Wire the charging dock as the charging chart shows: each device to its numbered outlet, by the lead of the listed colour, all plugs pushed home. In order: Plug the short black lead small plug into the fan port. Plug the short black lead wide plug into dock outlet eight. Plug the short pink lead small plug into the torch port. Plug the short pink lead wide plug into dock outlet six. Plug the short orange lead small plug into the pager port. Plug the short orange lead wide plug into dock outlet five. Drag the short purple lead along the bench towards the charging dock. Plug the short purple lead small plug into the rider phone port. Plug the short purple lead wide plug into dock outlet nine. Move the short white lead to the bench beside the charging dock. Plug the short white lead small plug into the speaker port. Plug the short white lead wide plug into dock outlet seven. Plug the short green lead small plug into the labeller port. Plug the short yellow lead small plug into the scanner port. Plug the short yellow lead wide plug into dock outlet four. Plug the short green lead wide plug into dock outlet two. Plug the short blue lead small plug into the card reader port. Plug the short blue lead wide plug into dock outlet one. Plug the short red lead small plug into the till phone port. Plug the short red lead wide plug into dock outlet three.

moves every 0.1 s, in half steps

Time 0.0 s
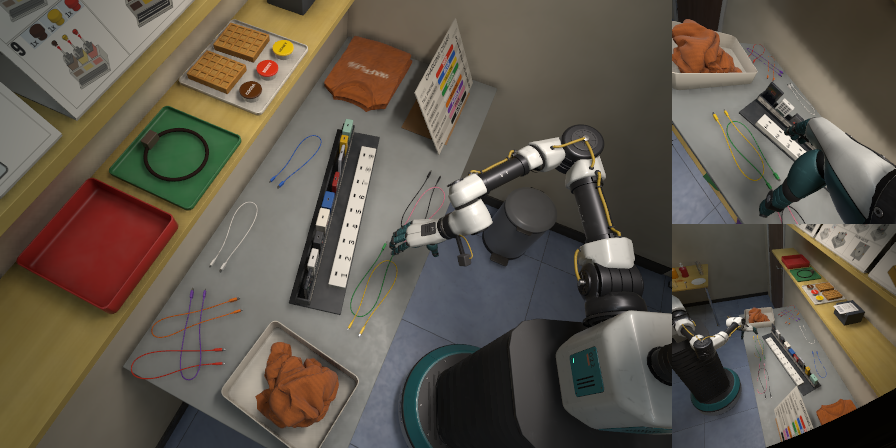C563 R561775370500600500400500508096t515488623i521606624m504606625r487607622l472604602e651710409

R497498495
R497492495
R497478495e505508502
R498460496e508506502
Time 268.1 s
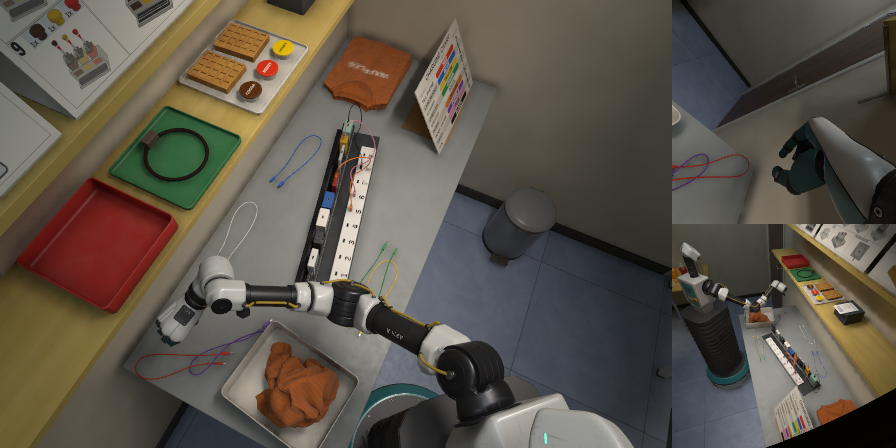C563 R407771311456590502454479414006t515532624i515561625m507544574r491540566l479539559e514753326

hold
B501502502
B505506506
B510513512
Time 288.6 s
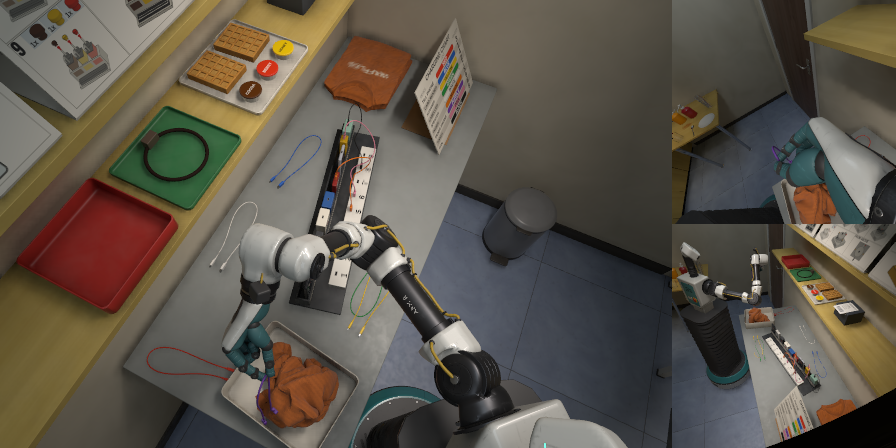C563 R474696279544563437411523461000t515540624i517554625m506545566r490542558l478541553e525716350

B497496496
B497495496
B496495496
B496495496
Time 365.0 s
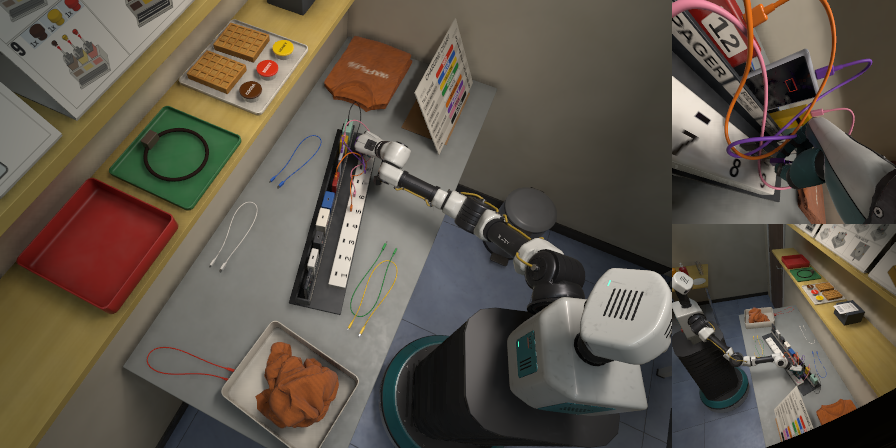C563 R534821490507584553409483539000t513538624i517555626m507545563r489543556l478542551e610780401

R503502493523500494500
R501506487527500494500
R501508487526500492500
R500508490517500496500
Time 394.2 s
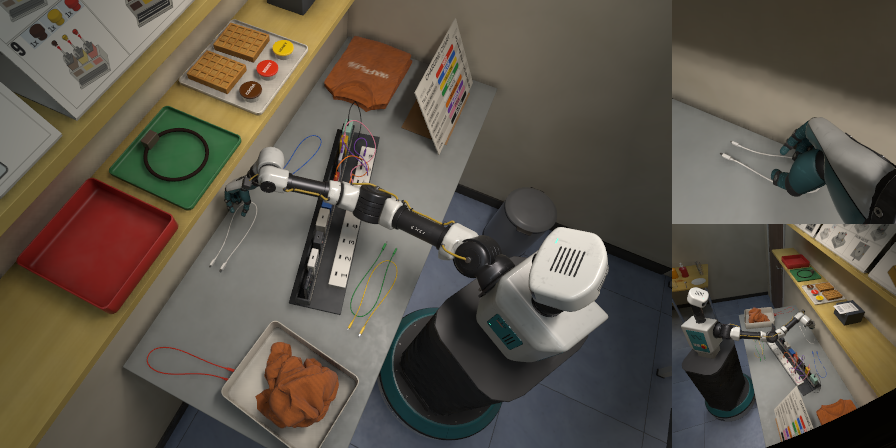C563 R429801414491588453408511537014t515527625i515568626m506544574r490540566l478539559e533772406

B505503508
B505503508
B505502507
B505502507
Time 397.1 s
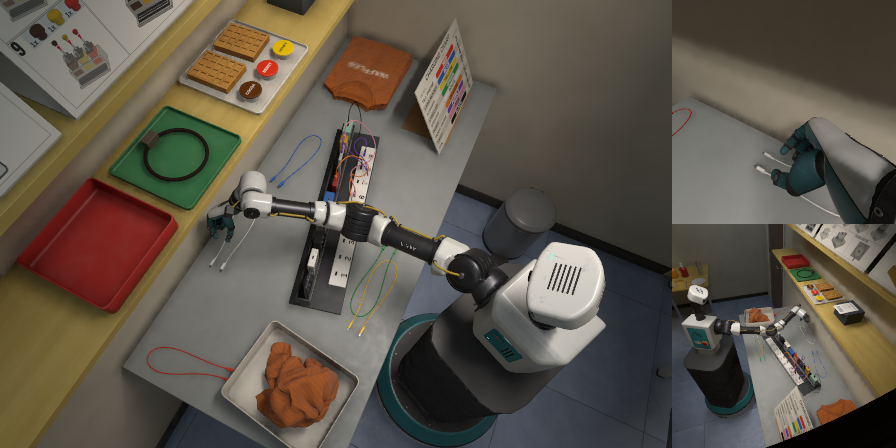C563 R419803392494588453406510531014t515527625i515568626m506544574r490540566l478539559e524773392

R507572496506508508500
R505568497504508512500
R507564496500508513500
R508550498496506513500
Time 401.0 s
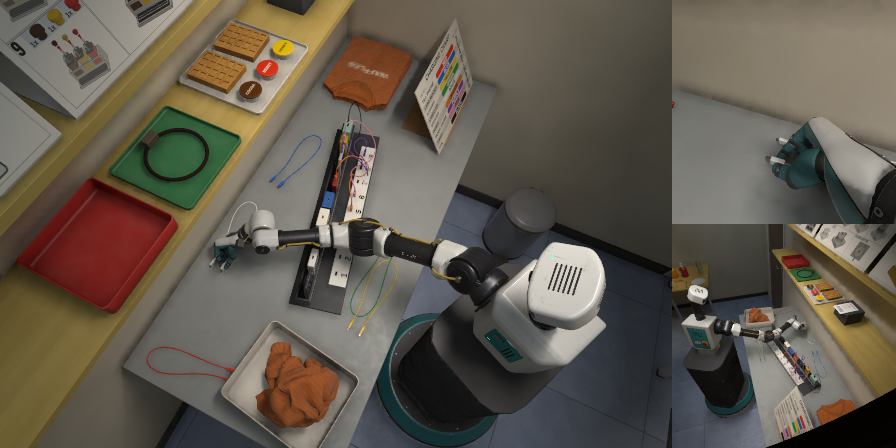C563 R415835383479583448407500538000t517537625i517555626m506544569r490540561l479540555e528789387

Rm500500497r500500497l500501498
R509482495499500498500
R514454488499496494500t500514495i501486495m500500497r500501497l500500498
R525432478500494487500t500512496i501488496m500500497l500501498
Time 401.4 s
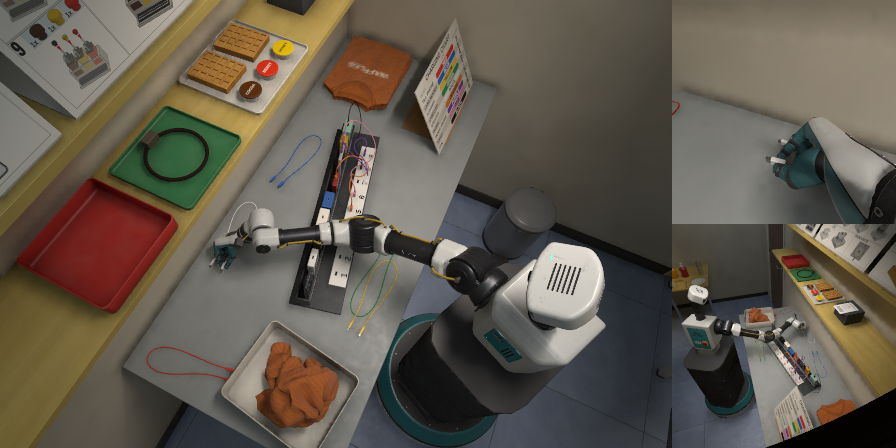C563 R416830381482583447407503536000t516537624i516555626m506544565r490540558l479541552e529788389

R534428466502490481500t501513495i501487495
R543434457501490479500i503486495m500501498r499501499
R544434455502490481500
R545434456504492482500t502514496r499502499
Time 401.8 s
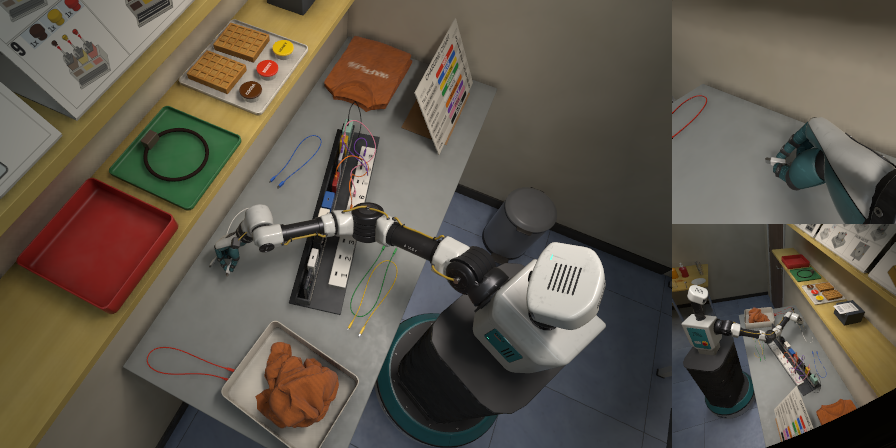C563 R424817373496585448406515531000t516537624i518555626m506545563r490541556l478542551e531782396

R543432457505494484500
R541432458504494487500
R541432458506496490500
R540432459505496493500
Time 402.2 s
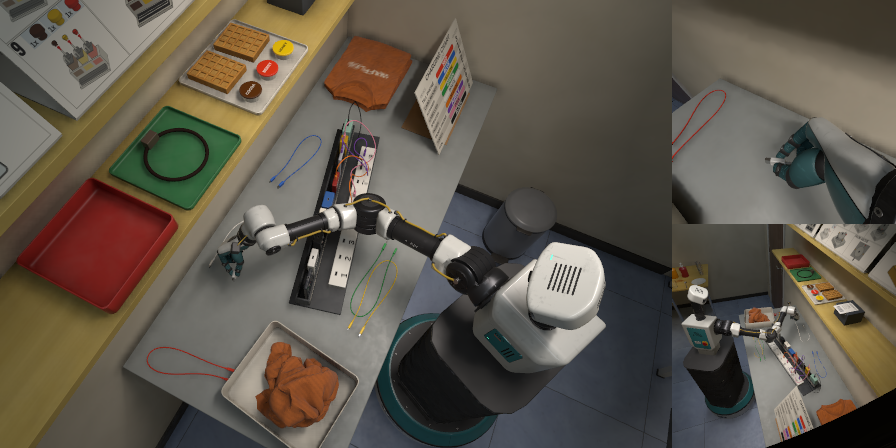C563 R432805365505587452407522529000t516538625i518555626m506545563r490543556l478542551e531775399

R538436460506498495500
R532450470
R519472484t503511496i500487495
Rt503512496i500486495
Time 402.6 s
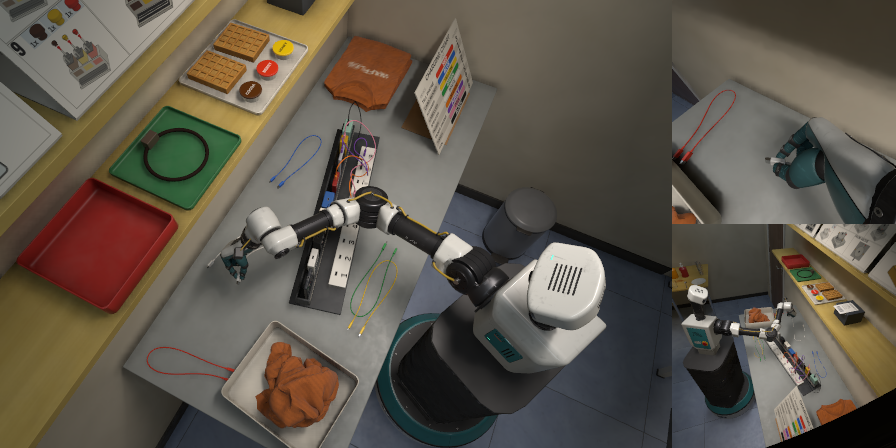C563 R436797360507588454407523529000t516537625i517555626m506545563r490543556l478542551e531770402

R503498501499500498500t503508497i500490496
R503496501t502506498i501493498m500500501
Rr500500501l500500501
Ri501494498m500499502r500500502
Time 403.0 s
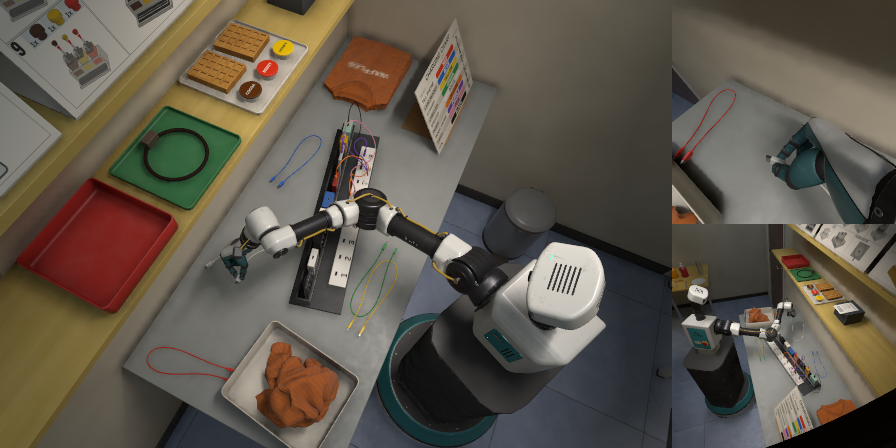C563 R436797360508588454407523529000t517536625i516555626m506545564r490542557l478542552e531771401

Rm500499502l501499502
hold
R502496499
hold
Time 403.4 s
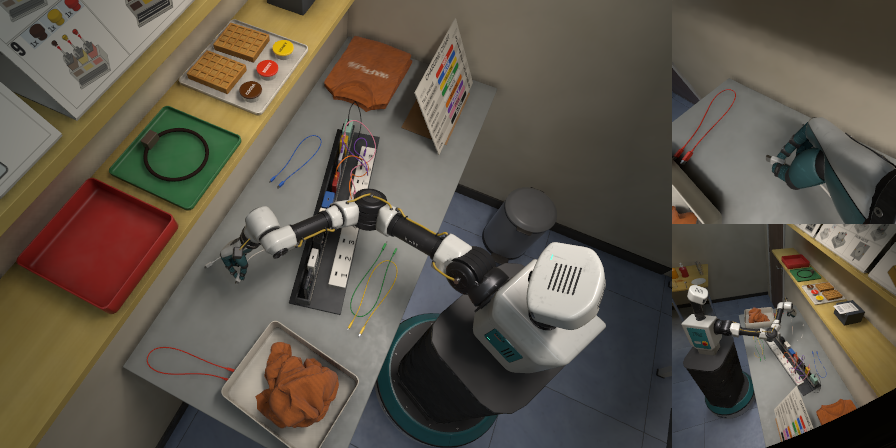C563 R436797360508588454407523529000t517536625i516555626m506544566r490542558l479541553e531771401

R502498499
hold
hold
hold
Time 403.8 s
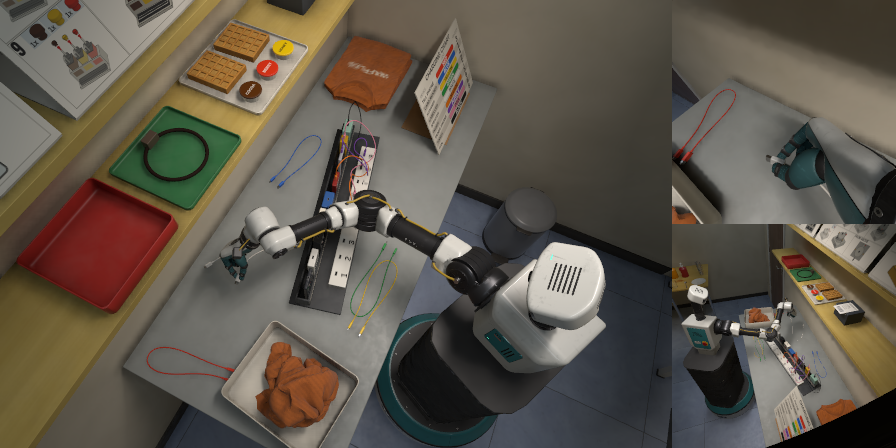C563 R436798360508588454407523529000t517536625i516555626m506544566r490542558l479541553e531772400

hold
hold
hold
R503494501
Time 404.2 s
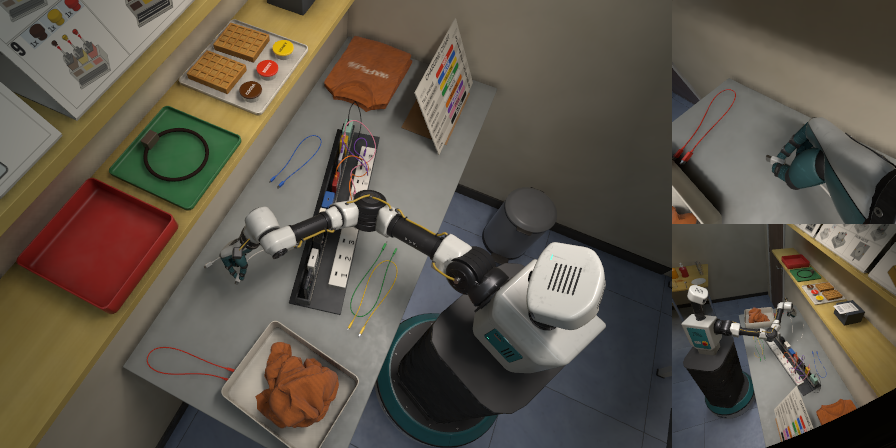C563 R436798360508588454407523529000t517536625i516555626m506544566r490542558l479541553e531772400

R503486501e498498496
R504474500e499490494
R504458500e499480489
R504448500501500502500t500506498i501492497e499474485
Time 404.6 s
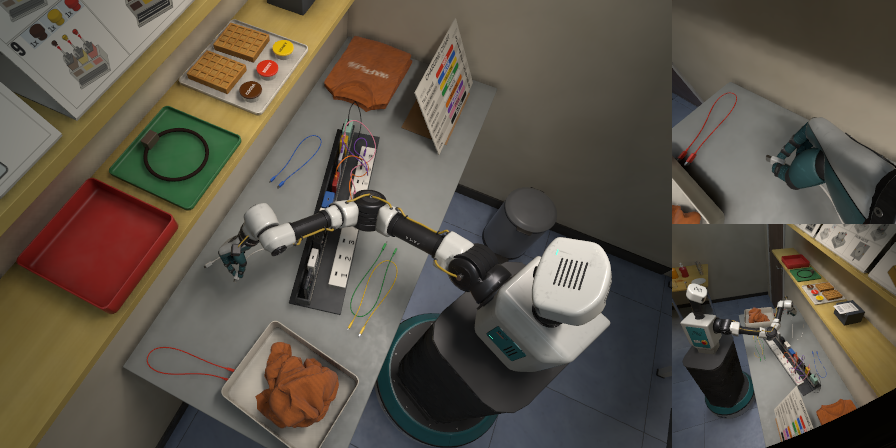C563 R436792360507588453407523529000t517536625i516555626m506544566r490542558l479541553e530770399

R504442500e497472481
R504438500e493470479
R504444498e494468480
R502446499e495464482
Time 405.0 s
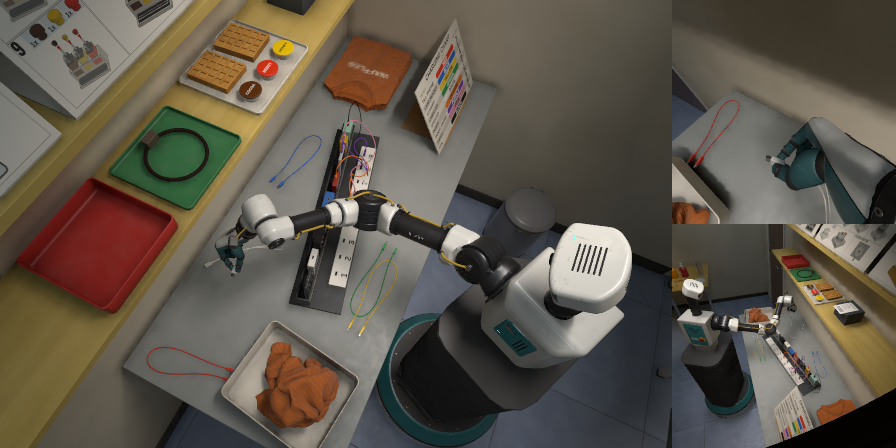C563 R436781360507588454407523529000t517536625i516554626m506544566r490542558l479541553e530763396

R502452499e497464486
R504450498e498462488
R504454498e499462489
R504450500e499460489
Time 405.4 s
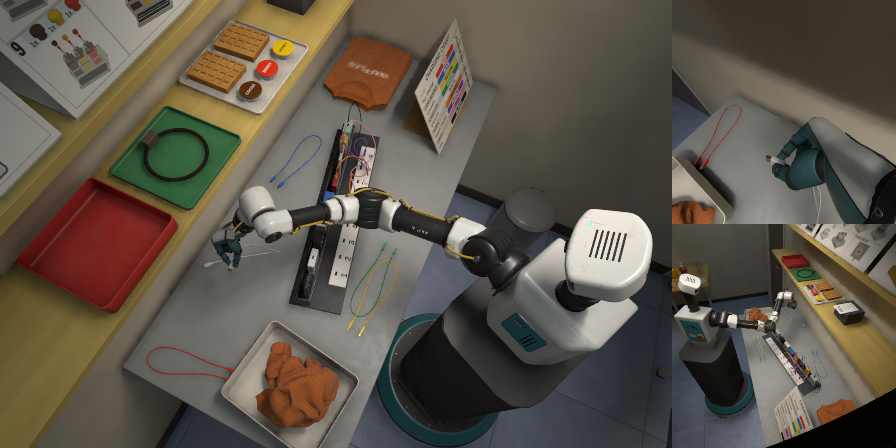C563 R436772360507588454407523529000t517536625i516554626m506544566r490542558l479541553e529756394

R504456498e499462489
R502454499e497460490
R502454499e497458490
R504452498e498456492
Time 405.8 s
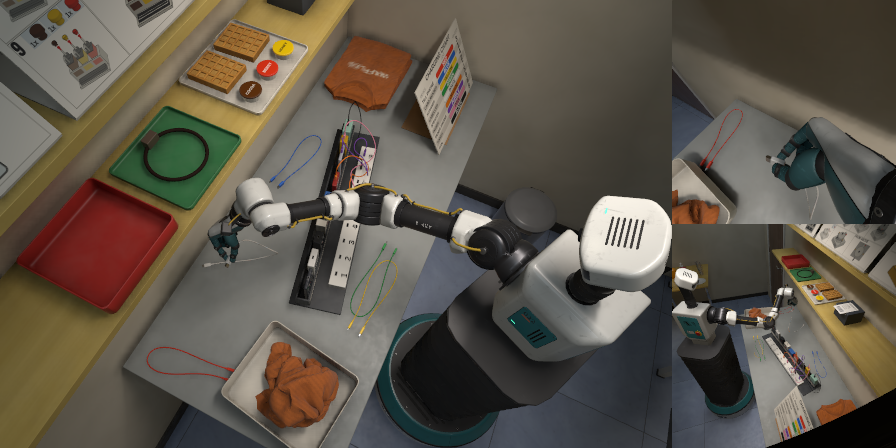C563 R436762360507588454407523529000t517536625i516554626m506544566r490542558l479541553e529748392

R504456498e499458494
R504462500e500460496
R503472501e501464497
R504486500e503478496
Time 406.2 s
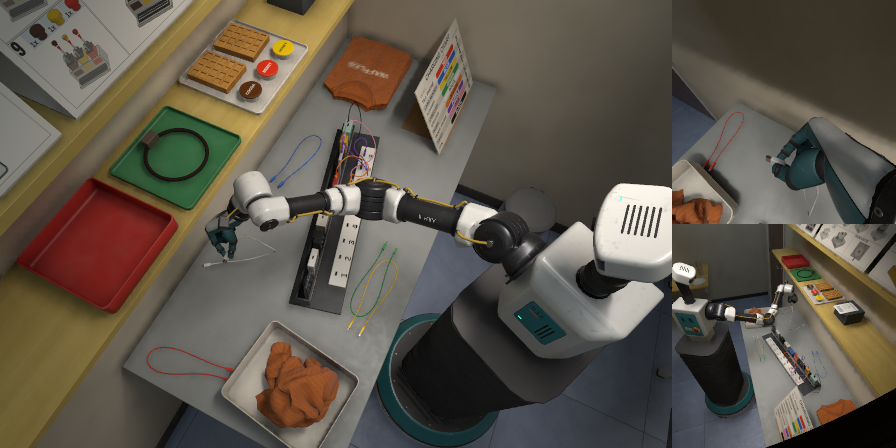C563 R436756360507588454407523529000t517536625i516554626m506544566r490542558l479541553e530740391

R504492498500500500500
R504498498
hold
hold
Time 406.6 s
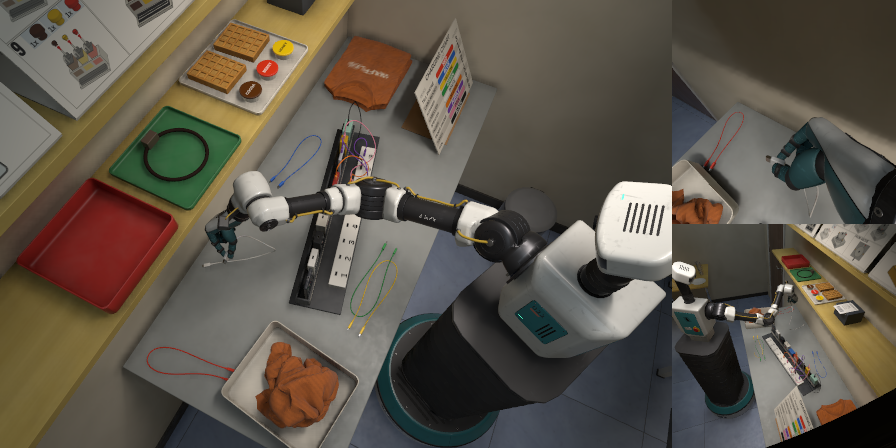C563 R436757360507588454407523529000t517536625i516554626m506544566r490542558l479541553e530739391

hold
hold
R528470481511486503500t499508498i501494498
R554444461520472508500
R575422445519462506500i501492498
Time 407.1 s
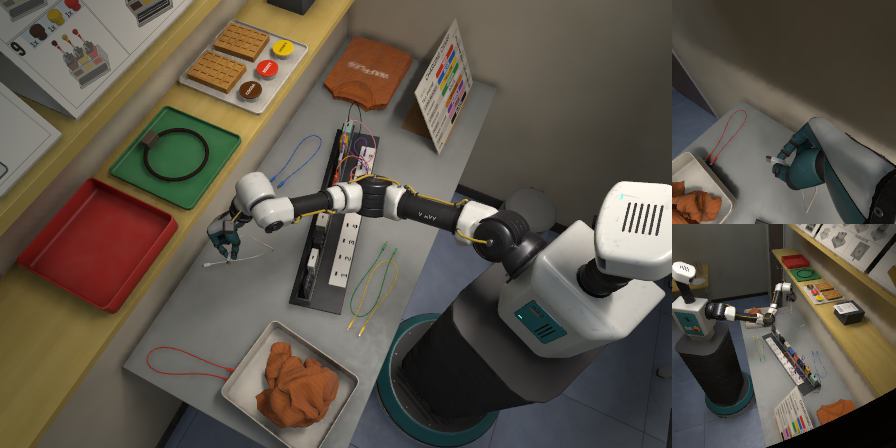C563 R440752357509591460404519522000t516536625i516555626m506544566r490542558l479541553e531738394

R581416444511460499500t501509497i502491497m500500499l500500499
R579412448501460493500t501510497i502489496r500500499l500501499
R574416455493462490500t502512496i502487495m500501498r500500498l500501498
R562426463488468490500t502513496i502487495r500501498
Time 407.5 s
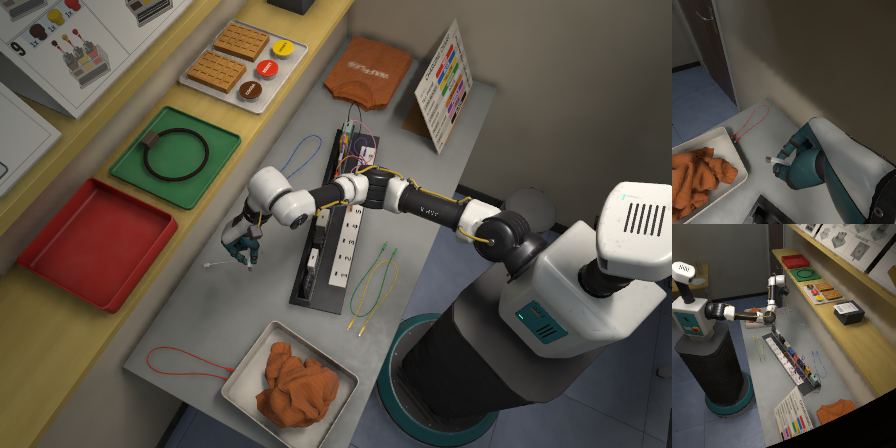C563 R455737347520592467402521497000t516537624i516555626m506544565r490542557l478541552e530732396

R552434471486472491500t502515495i502486494
R542442476486478491500m500500499
R537446481487482493500
R534450482488484495500t502514495
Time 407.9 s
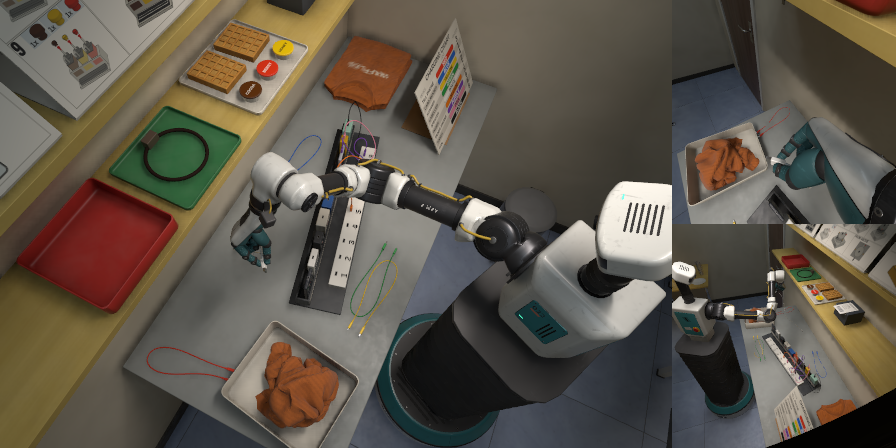C563 R464725342531588463405525480000t516537624i516554625m507545563r490543556l478542551e529727397

R531452486487484496500t502510497i502490497
R529454487487484496500t501506498i501493498
R529454487487486496500m500500501r500499501l500500501
R529454487487486496500
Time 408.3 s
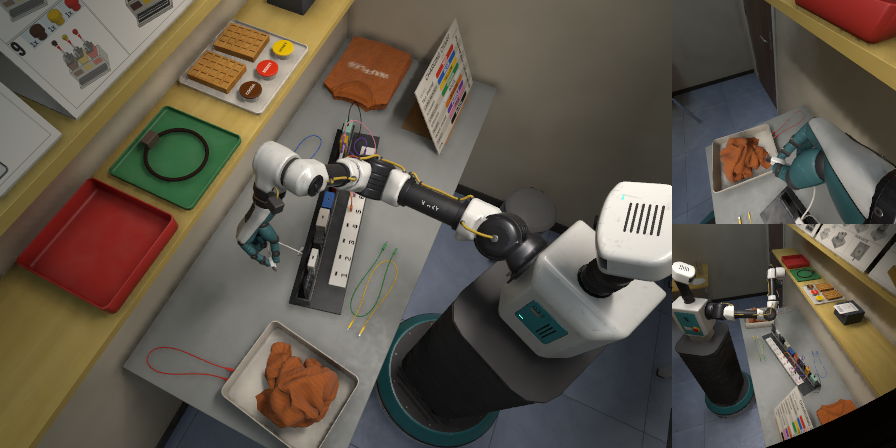C563 R470717340537583459409525468000t516536624i516555626m507545563r490543556l478542551e528723397

R529452487487486496500t501507498m500499502l501499501
R529454487484486495500
R529454487484486495500
R528454490484486495500
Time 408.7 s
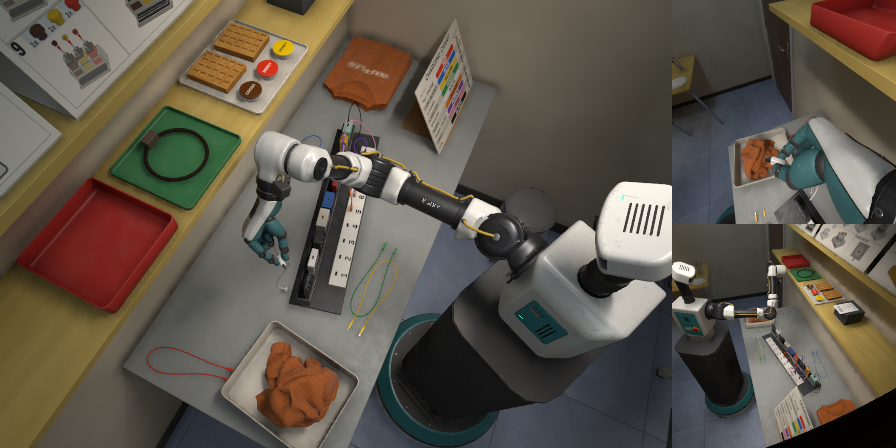C563 R476708337544578455413524457000t516536624i516555626m507544565r490542557l479541552e528721397

R529454487484486495500
R531452486482486496500
R536446486479484495500
R545428486471478492500
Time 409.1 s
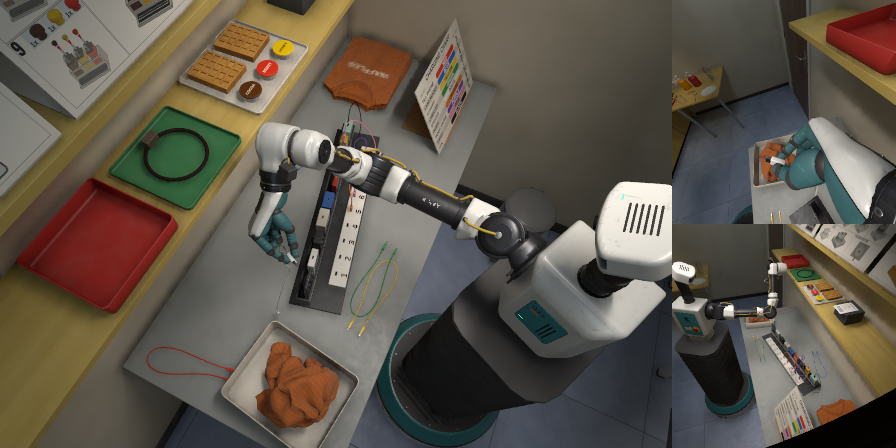C563 R482698335551570450419520446000t516536624i516555626m507544565r490542557l479541552e527719397

R553412481463472490500
R558402481456468489500
R555408480459470490500t501509498i501491497r500500501
R548420484463472490500t502510497i502490496m500501499r500501500
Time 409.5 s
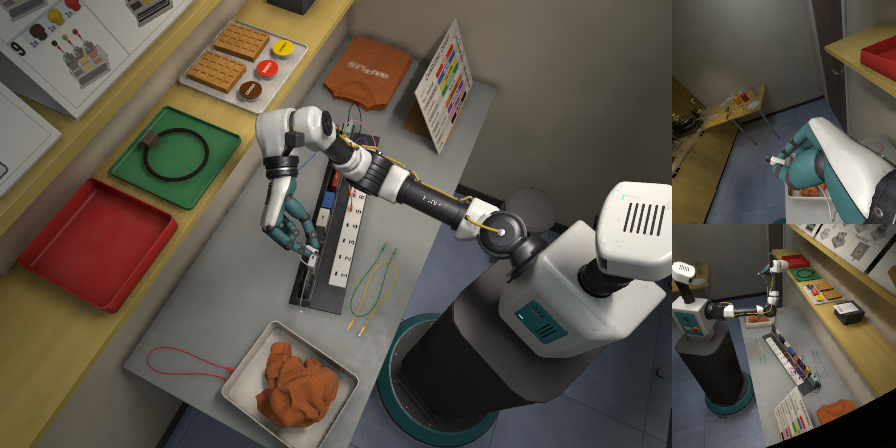C563 R493680331565553445432508427000t516536624i516555626m507544565r490542557l479541552e526716395

R538438487470478491500t502511497i502488496r500501499l500501499
R522464491483486493500t502513496i502487495m500501498
R509484495t501508497i501492497
Rt501507498i501493498m500499500
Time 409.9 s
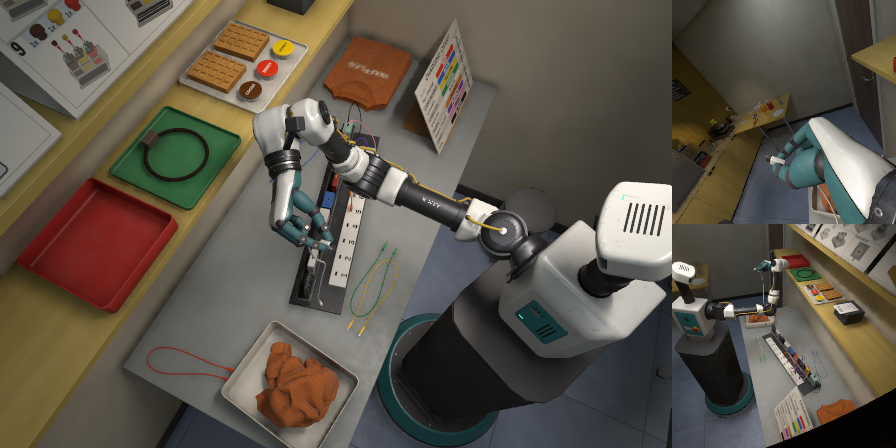C563 R498672330573542447441500419000t516537625i516555626m507545563r490543557l478542551e524715393

Rm500499501r500499501l500500501
Rm500499502l500499501
hold
hold
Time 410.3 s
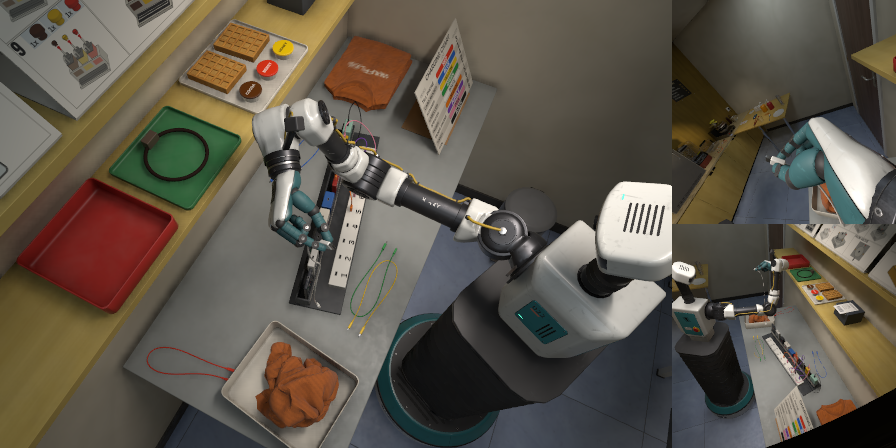C563 R498672330573542447441500419000t516536625i516555626m507544565r490542558l478541552e524715393

R503498496
hold
R503498496
hold
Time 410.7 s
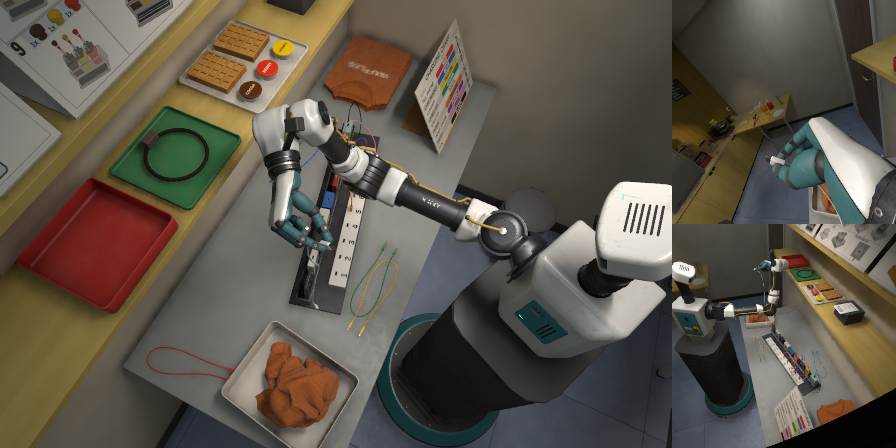C563 R498672330573542446441501419000t516536625i516555626m507544565r490542558l478541552e524715393

hold
hold
hold
hold
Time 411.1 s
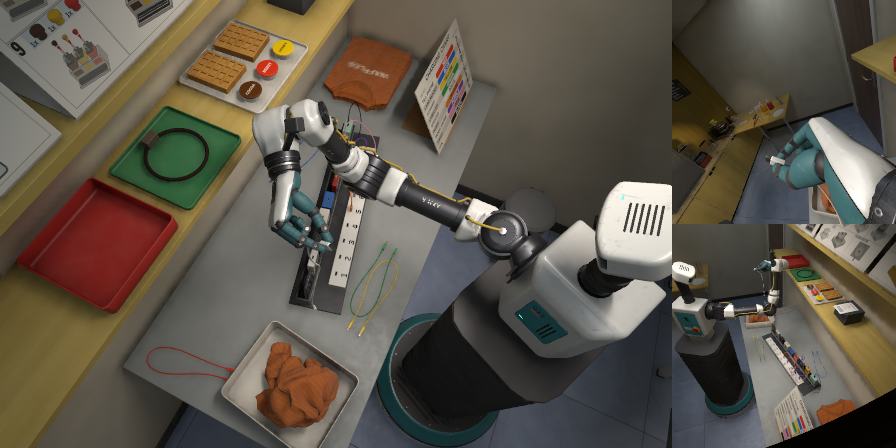C563 R498672330573542446441501419000t516536625i516555626m507544565r490542558l478541552e524715393

hold
hold
hold
hold
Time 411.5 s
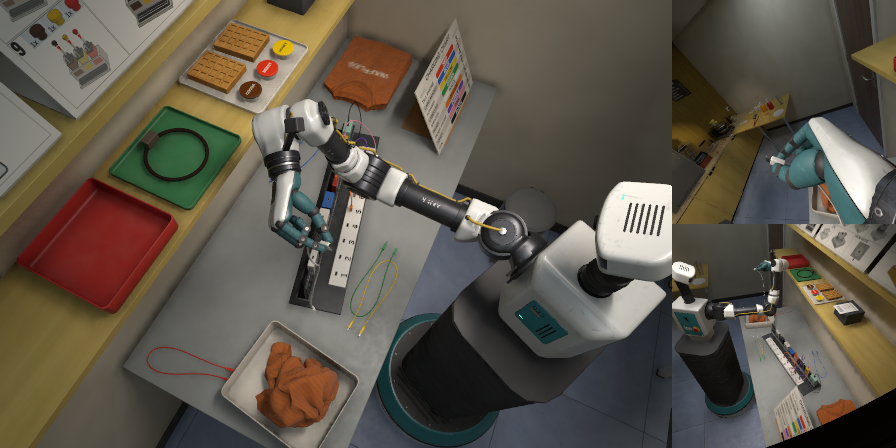C563 R498672330573542446441501419000t516536625i516555626m507544565r490542558l478541552e524715393

hold
hold
hold
hold
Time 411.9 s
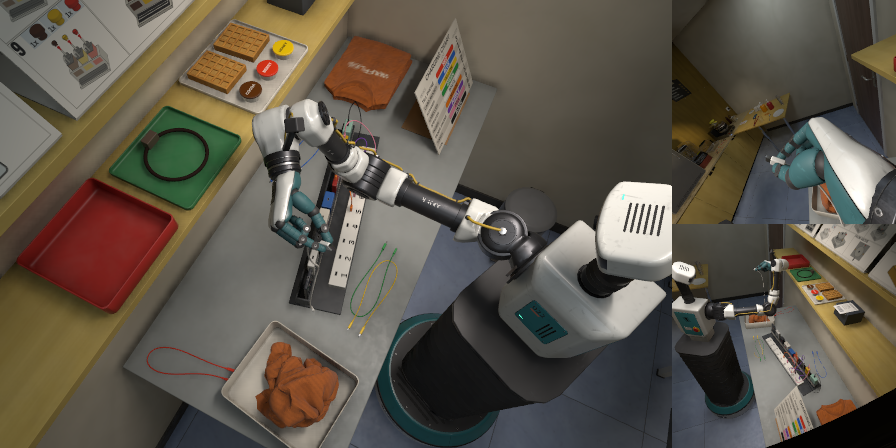C563 R498672330573542446441501419000t516536625i516555626m507544565r490542558l478541552e524715393

hold
hold
hold
hold
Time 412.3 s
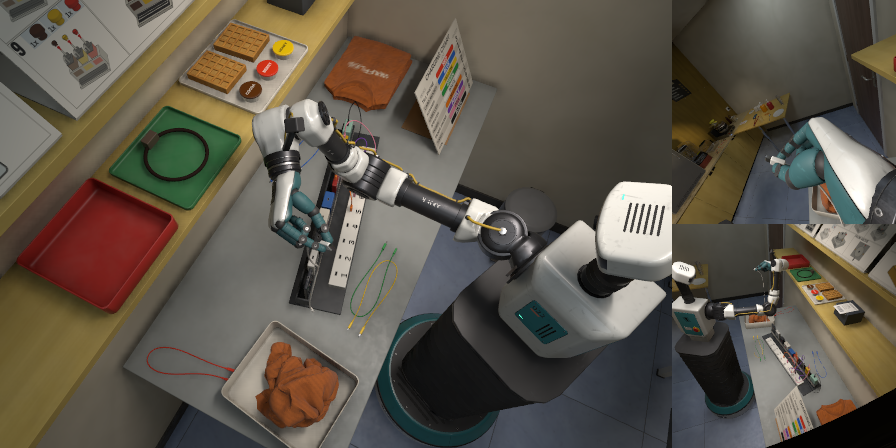C563 R498672330573542446441501419000t516536625i516555626m507544565r490542558l478541552e524715393

hold
hold
hold
hold
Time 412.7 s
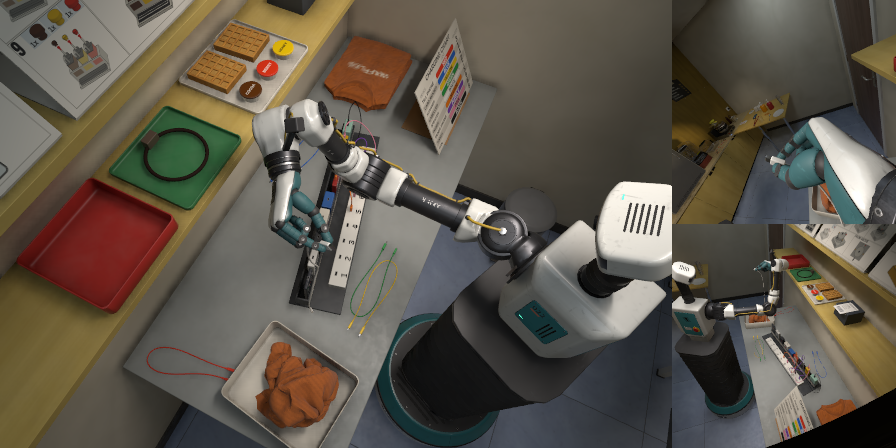C563 R498672330573542446441501419000t516536625i516555626m507544565r490542558l478541552e524715393

hold
hold
hold
hold
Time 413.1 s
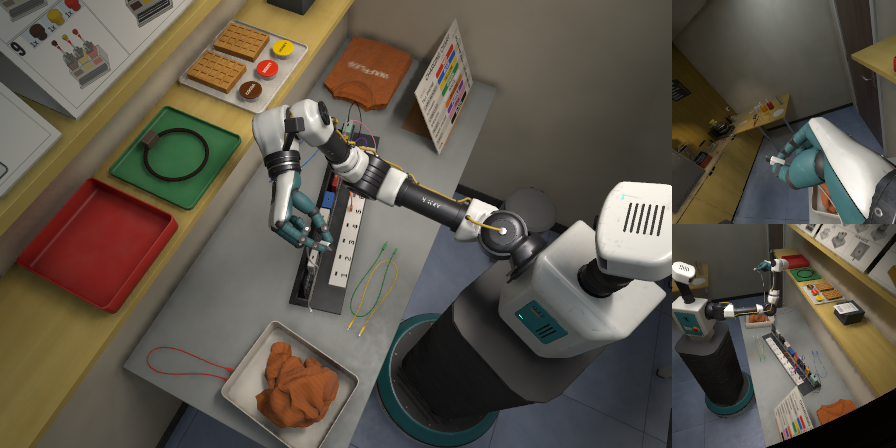C563 R498672330573542446441501419000t516536625i516555626m507544565r490542558l478541552e524715393

hold
hold
hold
hold
R486496503498494501500
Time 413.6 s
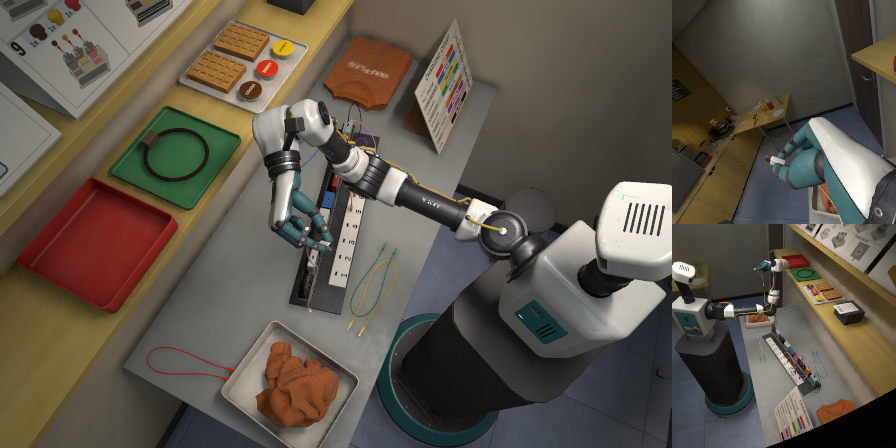C563 R498672330573542447441500419000t516536625i516555626m507544565r490542558l478541552e524715393

R472496508498490501500
R477498503498490501500
Rt501507498i501492497
Rl501500501
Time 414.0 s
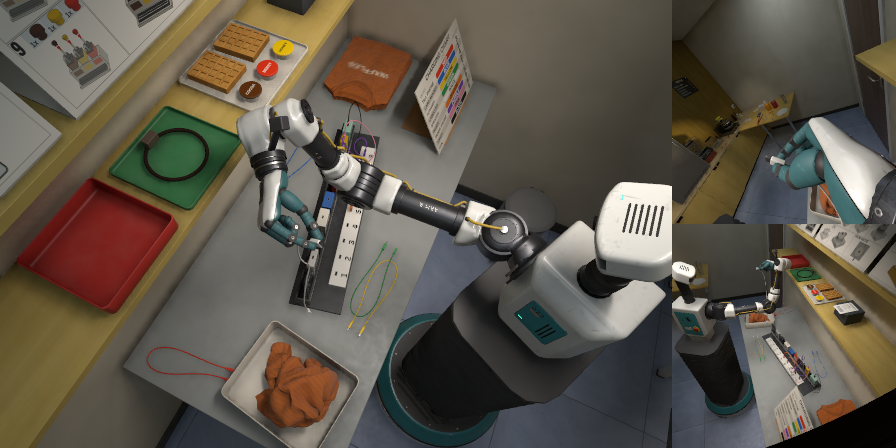C563 R494672331576542450445499416000t516536625i516555626m507544565r490542558l478541552e521715386

hold
hold
hold
hold
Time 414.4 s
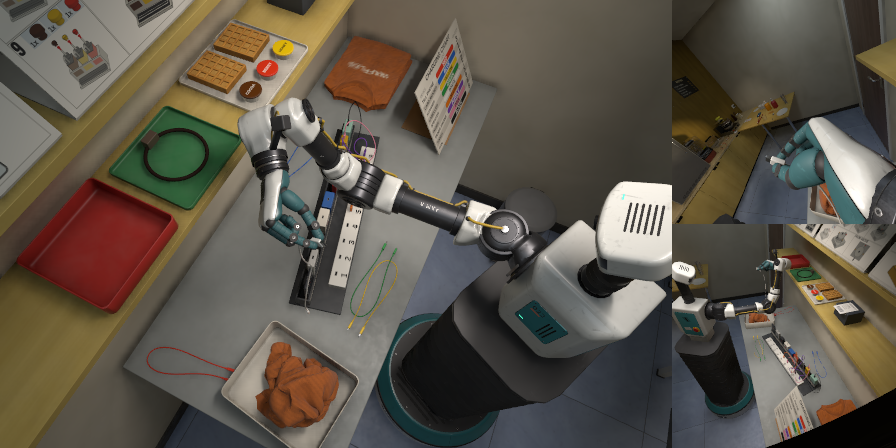C563 R494672331576542450445499416000t517536625i516555626m507544565r490542558l479541553e521715386

hold
hold
hold
B500501496
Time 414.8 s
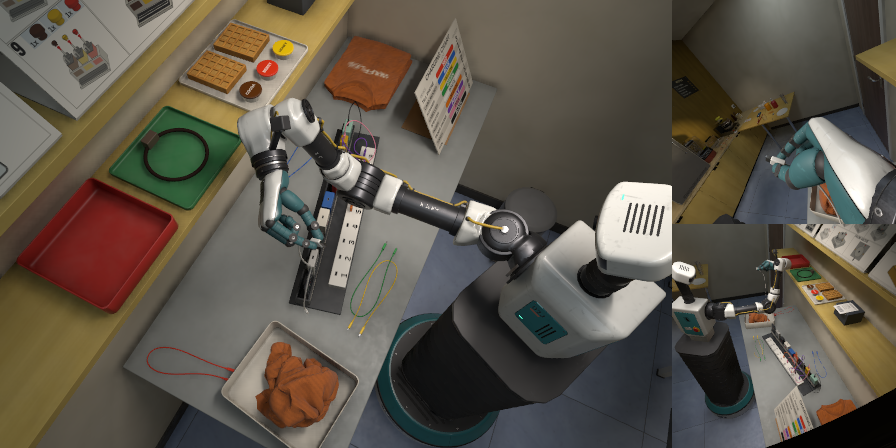C563 R494672331576542450445499416000t517536625i516555626m507544565r490542558l479541553e521715386

B500502487
R504496498 B500504475
B500505463
B500507452
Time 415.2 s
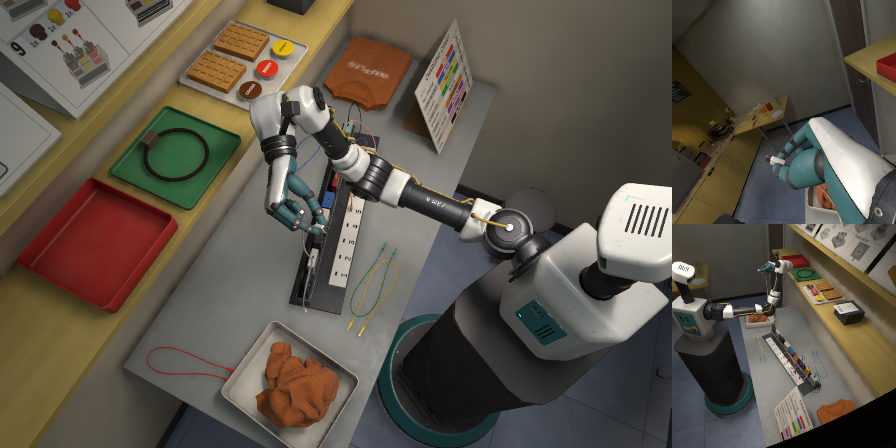C563 R496672340572542444439499421000t517536625i516555626m507544565r490542558l479541553e526715391

B500509443
B500510435
B500511428
B500511423
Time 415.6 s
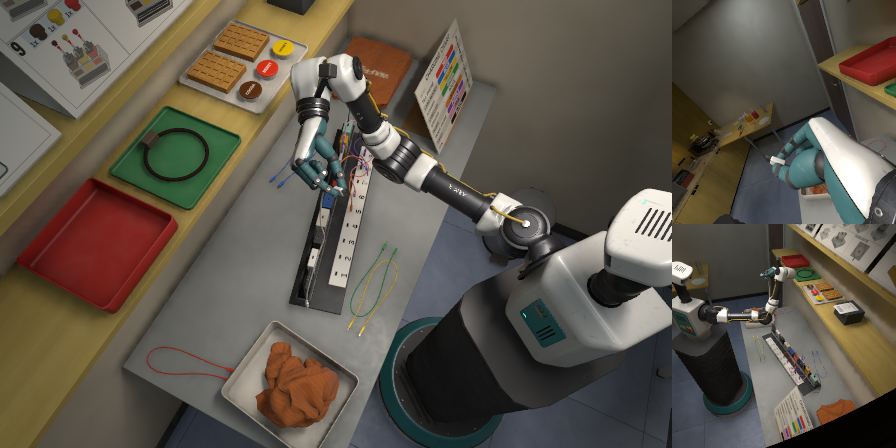C563 R506672361560542431425499434000t517536625i516555626m507544565r490542558l479541553e543715405

B501512418
B501512417
B500513415
B500513418
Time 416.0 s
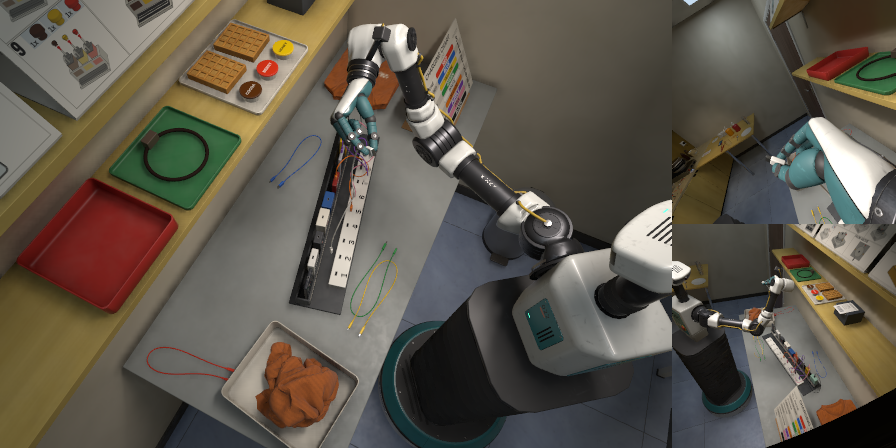C563 R522672384542542419411499454000t517536625i516555626m507544565r490542558l479541553e569715418

B500512421
B501511426
B500510432
B500509441
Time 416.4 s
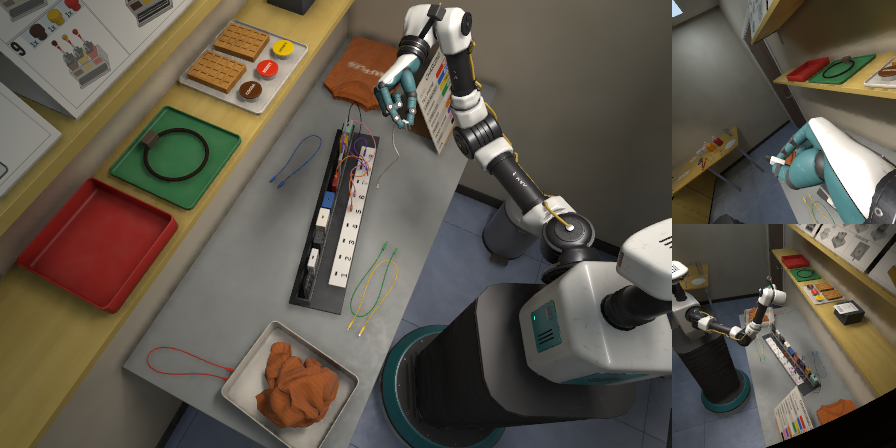C563 R541672400524542412404499473000t517536625i516555626m507544565r490542558l479541553e594715424

B500508449
B500506461
B500504472
B500502483
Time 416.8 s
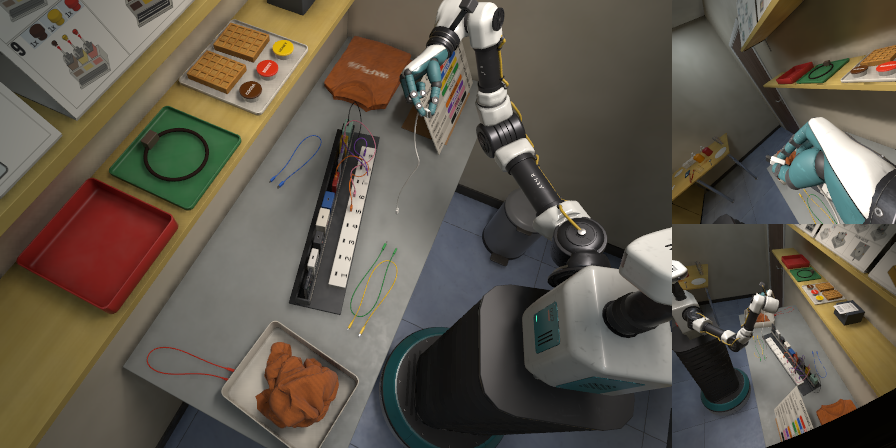C563 R551672407515542410401499483000t517536625i516555626m507544565r490542558l479541553e609715425

hold
hold
hold
hold
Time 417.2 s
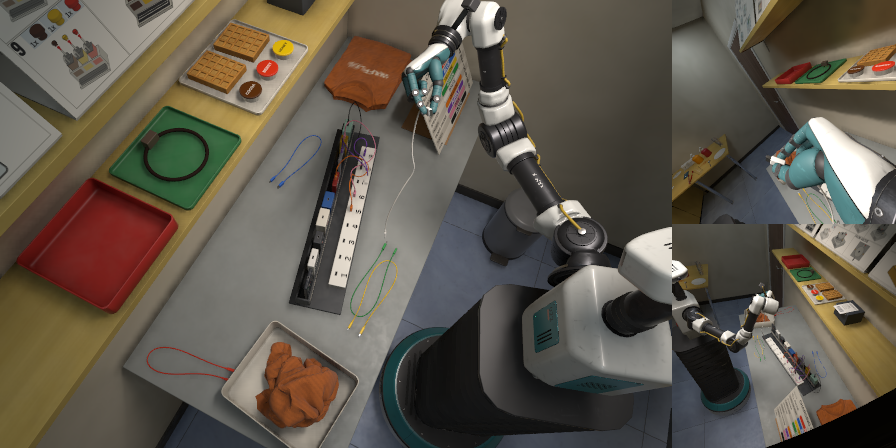C563 R552672407515542410401499484000t517536625i516555626m507544565r490542558l479541553e611715425

hold
hold
hold
hold
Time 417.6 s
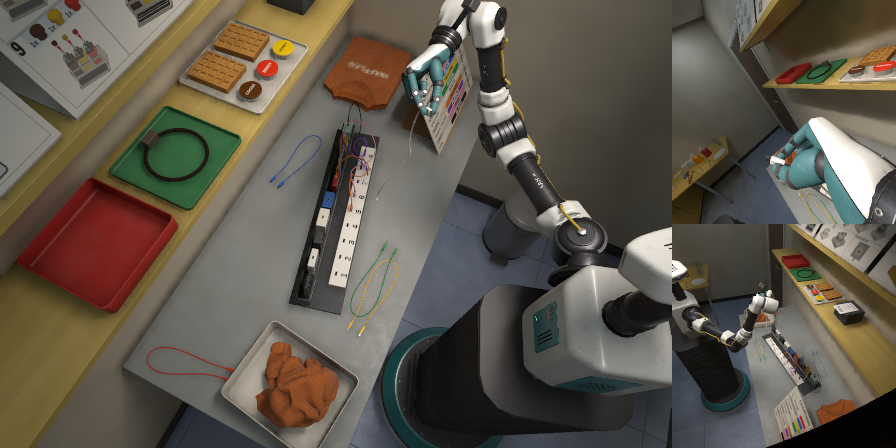C563 R552672407515542410401499484000t517536625i516555626m507544565r490542558l479541553e610715425

hold
hold
hold
hold
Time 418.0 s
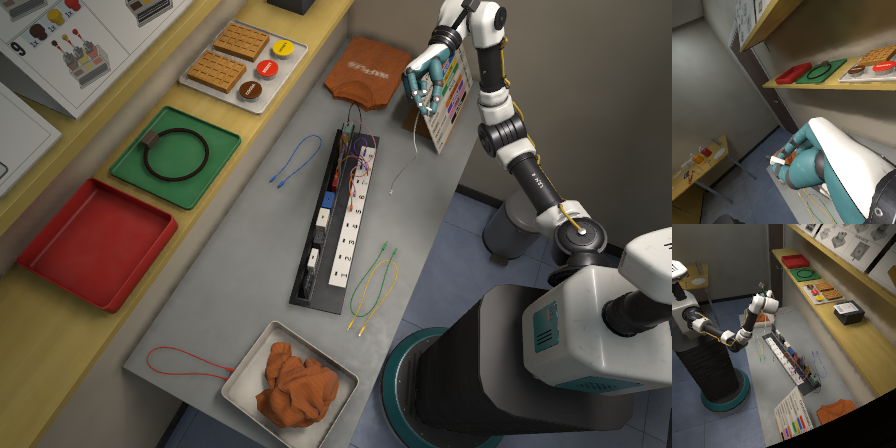C563 R552672407515542410401499484000t517536625i516555626m507544565r490542558l479541553e610715425

hold
hold
hold
hold
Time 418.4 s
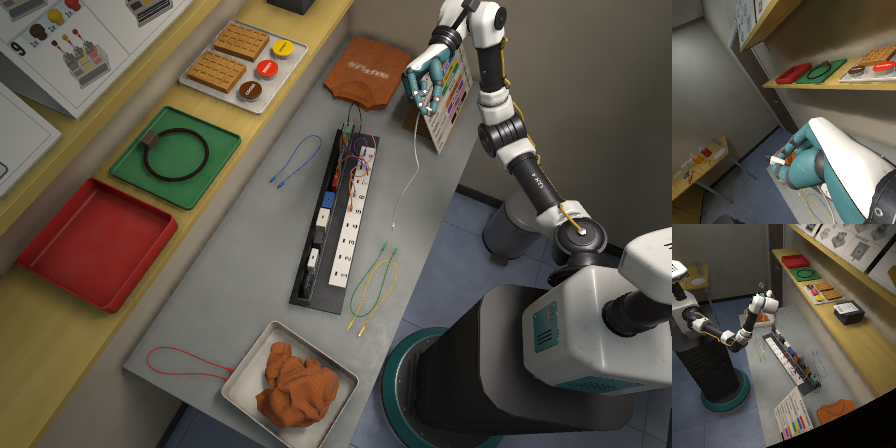C563 R552672407515542410401499484000t517536625i516555626m507544565r490542558l479541553e610715425

hold
hold
hold
hold
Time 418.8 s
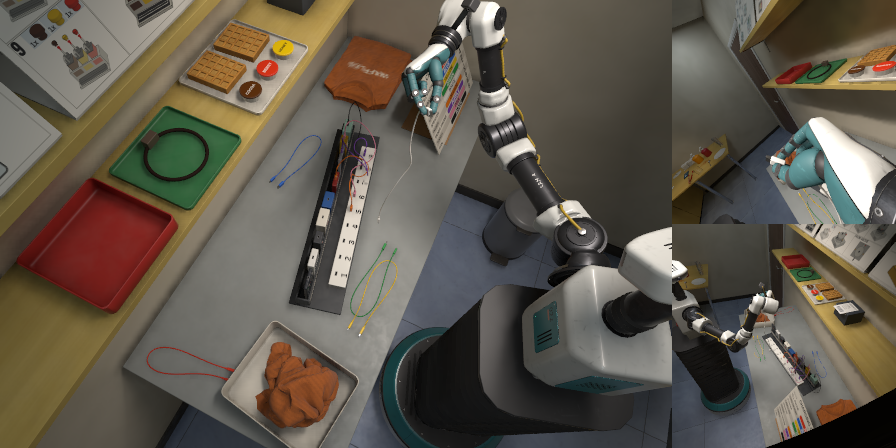C563 R552672407515542410401499484000t517536625i516555626m507544565r490542558l479541553e610715425

hold
hold
hold
hold
